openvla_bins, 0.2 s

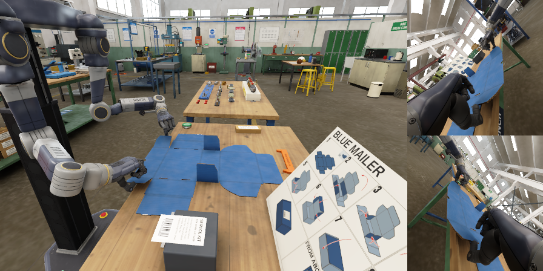R -221 152 702, 37 65 67, 39 -76 52, 17, tips 15 23 106, 17 68 108, 6 43 74, -10 40 67, -21 39 59. L -184 6 1024, 29 96 -3, -21 10 97, 16, tips 15 -25 105, 17 -68 108, 6 -43 75, -10 -40 66, -22 -39 60. Base. Camera 1262, 0 -91 -41

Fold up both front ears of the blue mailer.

129 113 130 144 130 121 24 129 128 128 128 128 128 128 128 128 128 128 128 128 128 128 127 119 115 109 129 123 24 128 128 128 128 128 128 128 128 128 128 128 128 128 128 128 128 128 128
